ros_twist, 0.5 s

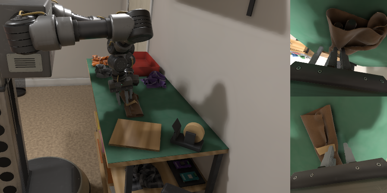R 447 -64 31, 17 0 -98, -98 2 -17, 28. L 486 -23 33, -6 -71 -71, 100 -3 -6, 9. Base. Camera 212 -1134 608, 28 85 -44, 96 -27 8

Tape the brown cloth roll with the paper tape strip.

right_twist: {linear: {x: 0.065, y: -0.001, z: 0.011}, angular: {x: 0.01, y: 0.31, z: 0.00}}
right_gripper: {position: 0.028}
left_twist: {linear: {x: 0.000, y: 0.000, z: 0.000}, angular: {x: 0.00, y: 0.00, z: 0.00}}
left_gripper: {position: 0.009}
cmd_vel: {linear: {x: 0.000, y: 0.000}, angular: {z: 0.000}}
